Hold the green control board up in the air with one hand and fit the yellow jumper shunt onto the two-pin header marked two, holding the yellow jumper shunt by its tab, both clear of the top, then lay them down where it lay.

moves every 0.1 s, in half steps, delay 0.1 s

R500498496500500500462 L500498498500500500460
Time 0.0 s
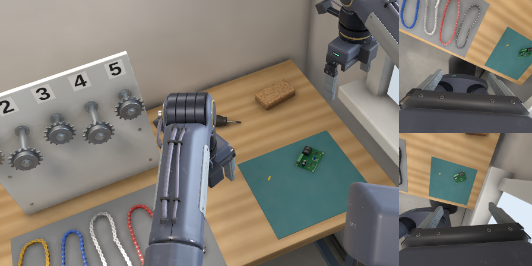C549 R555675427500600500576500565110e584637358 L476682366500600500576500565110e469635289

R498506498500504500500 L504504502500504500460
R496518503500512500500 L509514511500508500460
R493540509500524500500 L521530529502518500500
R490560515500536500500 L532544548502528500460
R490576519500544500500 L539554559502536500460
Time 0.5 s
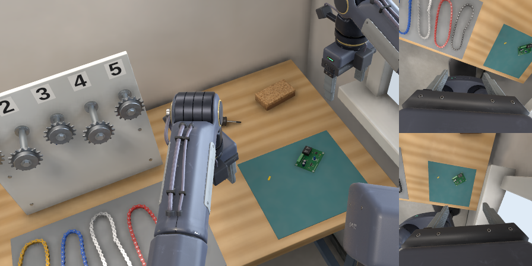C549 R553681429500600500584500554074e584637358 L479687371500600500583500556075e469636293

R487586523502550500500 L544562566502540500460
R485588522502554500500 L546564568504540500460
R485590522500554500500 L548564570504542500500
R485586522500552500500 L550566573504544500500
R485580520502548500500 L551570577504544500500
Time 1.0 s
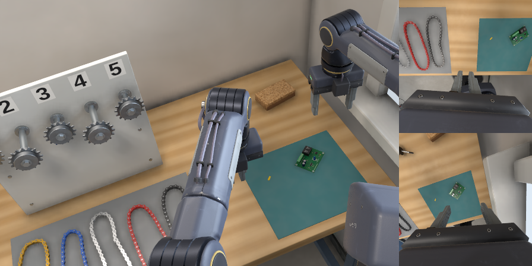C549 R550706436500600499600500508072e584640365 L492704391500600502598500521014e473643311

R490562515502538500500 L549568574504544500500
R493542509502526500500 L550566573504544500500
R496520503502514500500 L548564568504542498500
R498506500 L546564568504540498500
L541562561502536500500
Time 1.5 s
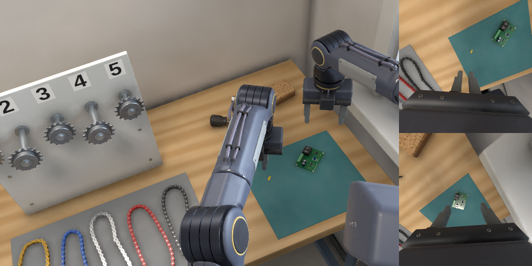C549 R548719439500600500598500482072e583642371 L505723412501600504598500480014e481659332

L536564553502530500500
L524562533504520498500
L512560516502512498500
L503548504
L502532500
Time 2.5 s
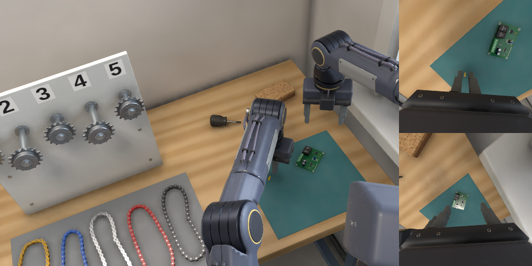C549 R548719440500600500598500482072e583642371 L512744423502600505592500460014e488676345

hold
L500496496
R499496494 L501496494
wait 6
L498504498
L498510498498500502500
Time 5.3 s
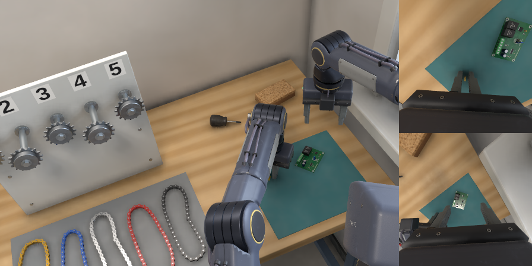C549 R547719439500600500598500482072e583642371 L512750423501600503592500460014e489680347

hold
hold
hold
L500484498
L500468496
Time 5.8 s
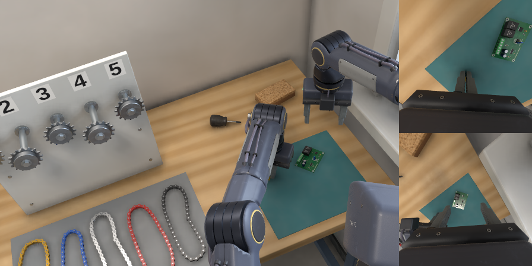C549 R547718439500600500598500482072e583642371 L512750423501600502592500460003e489680347

L499448492504504497500
R498500496500502500500 L495432487509510493500
R495508493500508500500 L489420476520518486500
R489522489500516500500 L486414464531528480500
R478542479500528500500 L486410452538534472500
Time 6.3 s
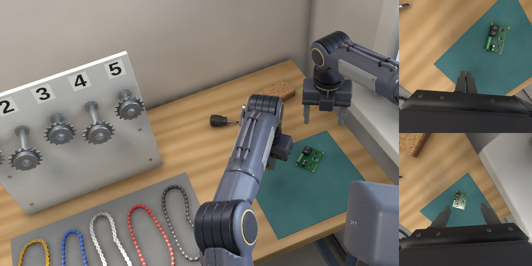C549 R547720439500600500598500479072e583642371 L511735421507599510588499453003e483668340

R471562472500540500500 L486410446540538471500
R471574474500542500500 L485404444541540465500
R475574477500534500500 L485404442537542462500
R486554486502520500500e501512522 L486414446531538463500
R495534493 L488420448526534465500
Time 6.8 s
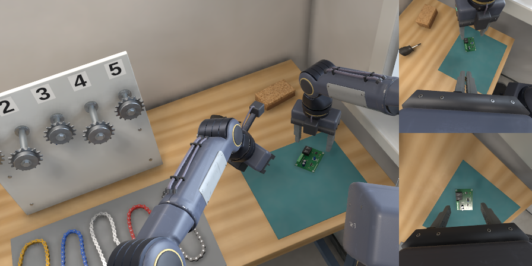C549 R540736433500600500586499450072e581644375 L507710407543583536566499425003e454650313

R500512498 L493438461519526472500
R500502498500500500500 L495458473513520479500
L498476484505512489500
L499492494502504496500
hold
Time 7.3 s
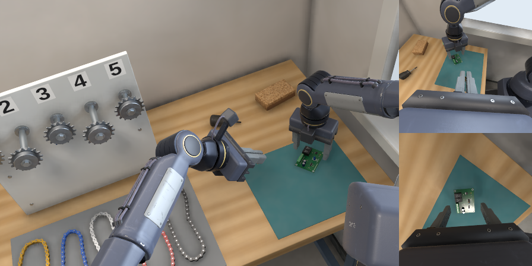C549 R540741433500600500585500447072e581645377 L505696398567565537548500412003e439652303

hold
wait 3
L500500496
hold
hold
hold
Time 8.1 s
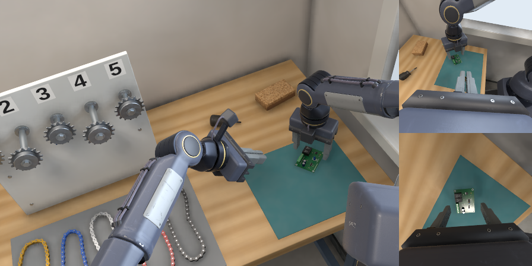C549 R540741433500600500585500447072e581645377 L505696398567564537548500412003e439652302

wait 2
R500504498
R500514498500500500494
R500526500
R500532500
R498528500
R500522498
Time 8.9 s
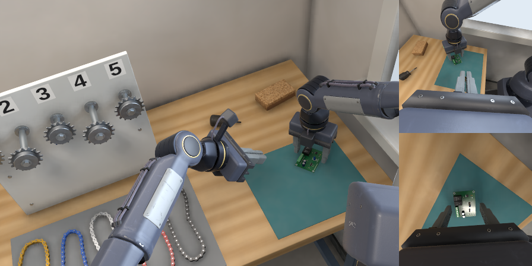C549 R540746433500600500584500447066e581647380 L505696398567564537548500412003e439652302

R500514498
R500506496
hold
hold
R500500498500500500460
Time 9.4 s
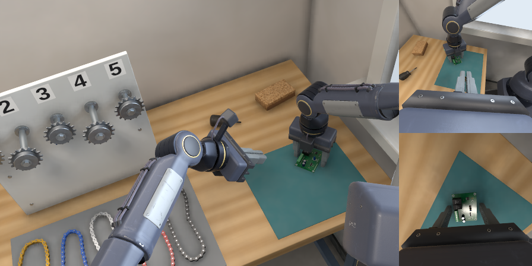C549 R540750433500600500584500447066e581648382 L505696398567564537548500412003e439652302

R500500498500500500460
R500500498500500500460
hold
R500500498500500500460
R500500496500500500490
R500500496500500500490
R500500496500500500490
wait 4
R500490498
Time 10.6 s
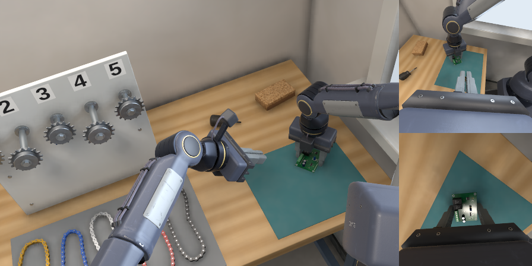C549 R540750433500600500585500447054e581648382 L505696398567564537548500412003e439652302

R498476496
R497454496502492498500
R495440491504480497500
R488442484510460497500
R481458477515444496500
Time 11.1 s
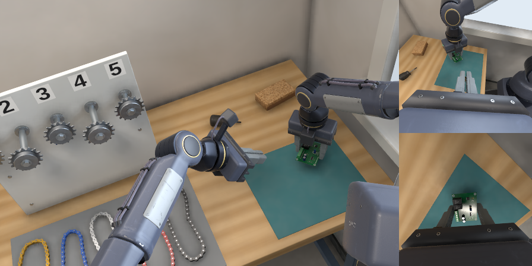C549 R539740432501600503590500456054e581645377 L505696398567564537548500412003e439652302

R477468471519430496500
R472470468520420498500
R470472466522416501500
R466472466524414505500
R466472464521414509500
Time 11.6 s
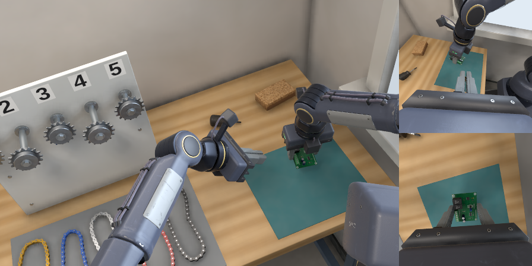C549 R532732424493598521596501526054e583639364 L505696398567564537548500412003e439652303

R468472464519420510500
R466474464516422514500
R466474464514420516500
R468474462512420518500
R467472458510418519500
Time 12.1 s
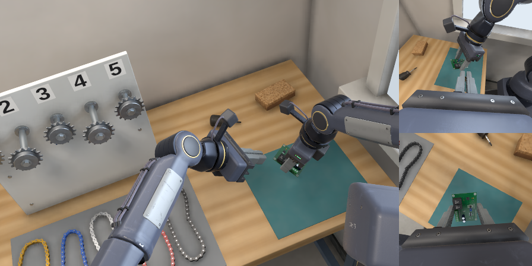C549 R523725415464591520552501586054e584635348 L505696398567564537548500412003e439652303

R467472456506418521500 L500500498
R467472454503418523500
R469472454499420522500 L506504501500500498500
R474474452497422522500 L513508506503500494500
R480480463498438518500 L523516511503500494500
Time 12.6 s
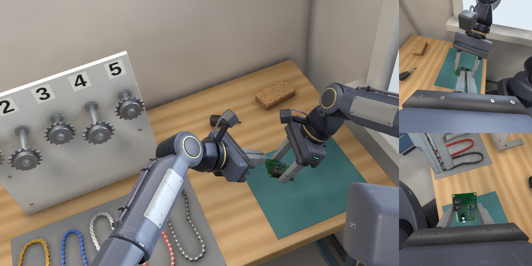C549 R514718403443581486477501597054e585636350 L506697398568563537548500412003e439653303

R489486474499460510500 L533524514503500494500
R496492485498480504500 L534528516503500494500
R499496492498492502500 L531526514
L523522509
R500498498 L516518504
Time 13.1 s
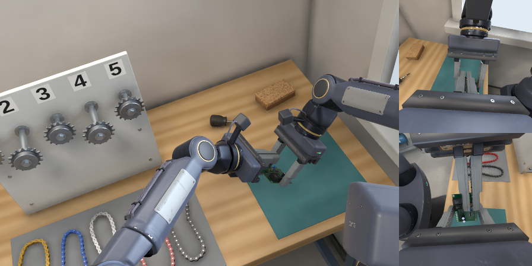C549 R512715398444576469452501588054e583637357 L514704403571560538547499412003e439657310

L506512501
L500508498
L498504498
L498502498
L498500496
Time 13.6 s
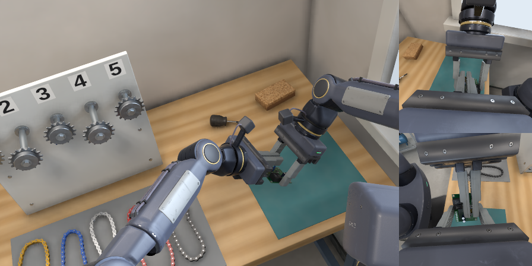C549 R512715398444576469452500588054e583637357 L515707404571560538548500412003e440658312

hold
hold
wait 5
L500502498502500500500
L498504498502500502500
L498506498502502502500
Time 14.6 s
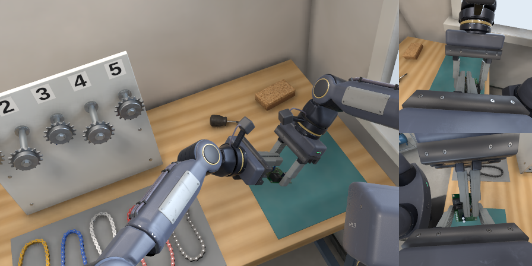C549 R512715398444576469452500588054e583637357 L515707403571560538548500412003e439658312

L498506498
L496506498502500500500
L497504496
L497504494
L497504494
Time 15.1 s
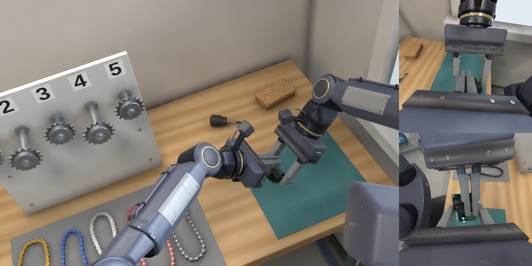C549 R512715398444576469452500588054e583637357 L514709403570560539547502412003e439659312

R500498498502500500500
hold
hold
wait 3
L500498498500500498500
L502494498
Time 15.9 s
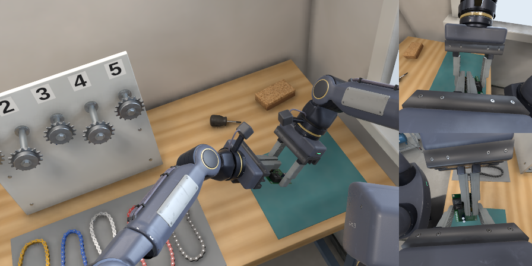C549 R512716398444577469452500588054e583637357 L514709403570560539547502412003e438659312

L502496496502500498500
hold
L497502496
L497504496
hold
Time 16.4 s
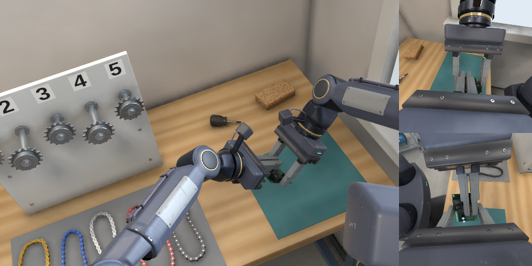C549 R512715398444577469452500588054e583637357 L514709403571558539547502412003e437659311

R500496498
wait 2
L498502498502498502500
L498502498503494504500
L498502496505492505500
L498502496505492505500
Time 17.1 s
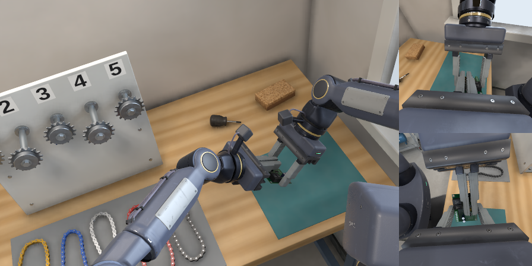C549 R511716398444577469452500588054e583637357 L514709403570558542549504413003e437659310

hold
hold
hold
L498502498496504500500
L498500498494508497500
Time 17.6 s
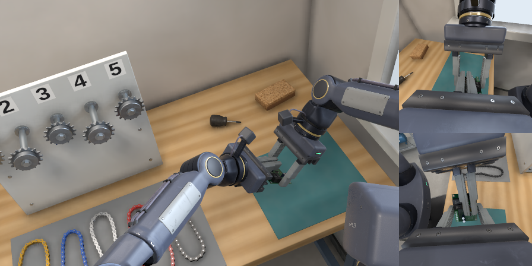C549 R511716398444577469452500588054e583637357 L514709403568558546552507415003e438657309

L498502498493510495500
L498502496492510497500
L498502496492510497500
L498502496492510497500
L498502498494508497500
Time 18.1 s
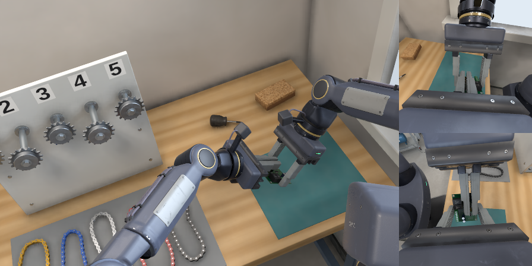C549 R511716398444577469452500588054e583637357 L514709403573558536544499410003e436661313

hold
hold
L498502496
hold
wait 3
L498502498502496504500
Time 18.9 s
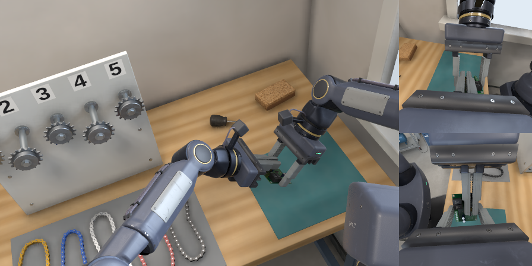C549 R511716398444577469452500588054e583637357 L514709403575557532541497409003e436663314

L498502498505492505500
L498502496507490505500
L498500496507490505500
L498500498505490505500
L498500498505490505500
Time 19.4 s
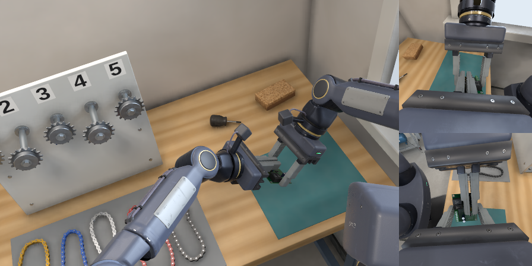C549 R512715398444577469452500588054e583637357 L514710403571558540547502412003e437660311

L500500498507490505500
L498500496507490505500
L498500496507490505500
L498500498508492503500
L500498498504496502500
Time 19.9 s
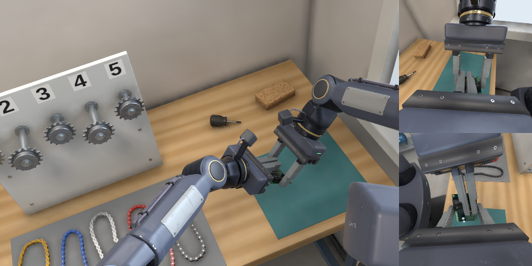C549 R511715398444577469452500588054e583637357 L514710403565558550555510417003e439655307

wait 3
L498500498
hold
hold
L500500498498500500500
L498502496498502500500
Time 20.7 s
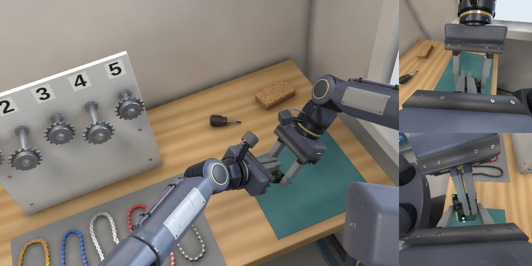C549 R512715398444577469452500588054e583637357 L514710403564558551556511418003e440654307

L498504496498502500500
L497504496
L495506495
hold
L497506496
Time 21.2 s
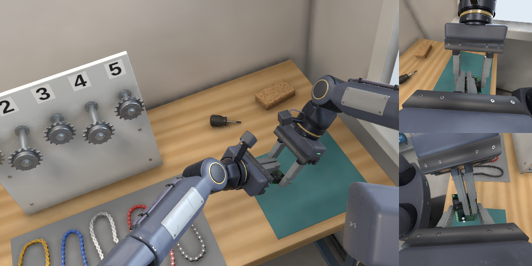C549 R511716398444577469452500588054e583637357 L513710403565557550555510417003e439655307

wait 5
L498500498500500500500
L500496498502500498500
L500498498502500496500
L498502496
L497504496500500498500
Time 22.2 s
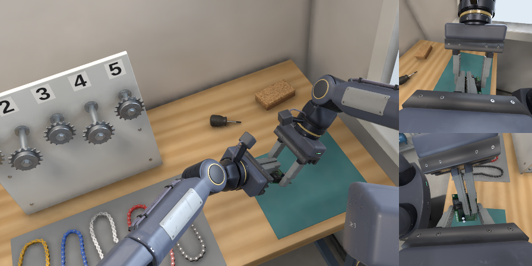C549 R512715398444577469452500588054e583637357 L513710403566556551555510417003e437656307

L495504495500500498500
hold
L497504496
hold
hold
L500502498499498506500
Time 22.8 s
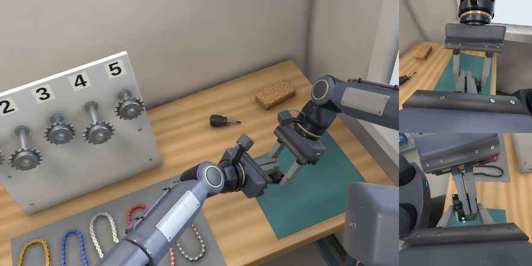C549 R511716398444577469452500588054e583637357 L513710402567554551555510417003e436658307

L502500500497496512500
L500500498497498512500
L498502496497498508500
L495506495497498506500
L495508495497498506500
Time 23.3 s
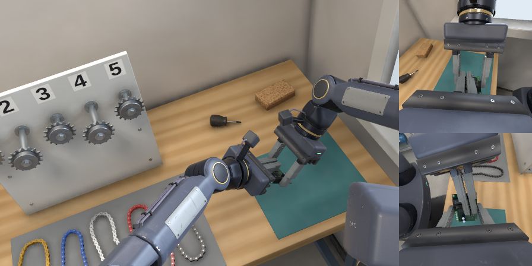C549 R512716398444577469452500588054e583637357 L513710403562559551556512418003e440654307

L497506496497500506500
L497506496498500504500
hold
hold
L498500498501502494500
L500496498502506486500
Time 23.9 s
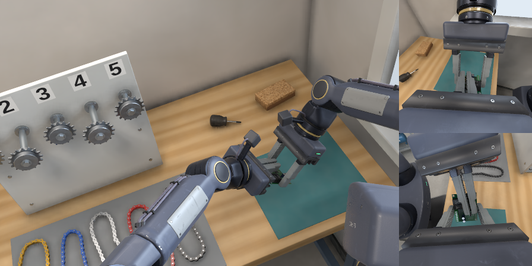C549 R511716398444577469452500588054e583637357 L513710402561561550556512418003e442653307

L498498498502504486500
L497502496503500490500
L495504493505500493500
L495506493505500495500
L495506495
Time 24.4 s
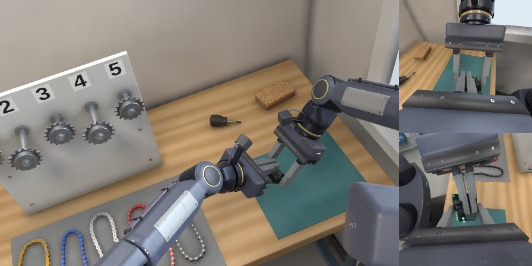C549 R511716398444577469452500588054e583637357 L513710402569552550554509417003e434659307

hold
hold
L500502498495498509500
L502498500492498519500
L504498498492498519500
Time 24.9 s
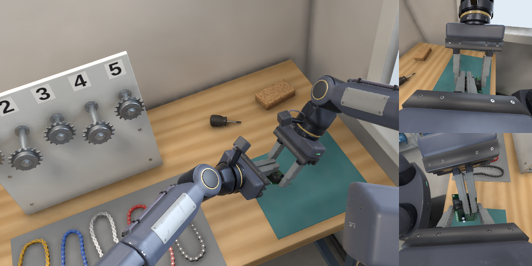C549 R511716398444577469452500588054e583637357 L513711402568553551555509417003e435659307

L500502498494498513500
L497506496495500509500
L495508495495500509500
hold
hold
